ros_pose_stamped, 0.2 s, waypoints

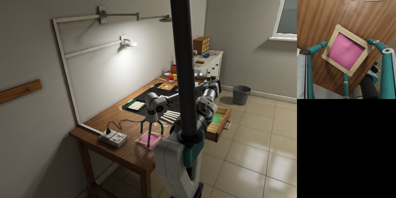R 423 -362 789, 10 -1 -100, -99 7 -10, 155, tips 0 -78 201, 76 40 200, -77 41 200. Base. Camera -169 504 1612, 51 -73 -45, -83 -55 -4
pose: {position: {x: 0.4233, y: -0.3623, z: 0.7892}, orientation: {x: -0.681, y: 0.730, z: -0.037, w: 0.032}}
gripper: {position: 0.1550}
thumb: {thumb_x: 0.0000, thumb_y: -0.0784, thumb_z: 0.2014}
index: {index_x: 0.0764, index_y: 0.0398, index_z: 0.1996}
middle: {middle_x: -0.0772, middle_y: 0.0405, middle_z: 0.1998}
base: {forward: 0.0000, left: 0.0000, turn_left: 0.000}

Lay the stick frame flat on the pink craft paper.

pose: {position: {x: 0.4215, y: -0.3624, z: 0.7779}, orientation: {x: -0.682, y: 0.730, z: -0.038, w: 0.033}}
gripper: {position: 0.1403}
thumb: {thumb_x: 0.0000, thumb_y: -0.0787, thumb_z: 0.2011}
index: {index_x: 0.0646, index_y: 0.0373, index_z: 0.2022}
middle: {middle_x: -0.0657, middle_y: 0.0377, middle_z: 0.2024}
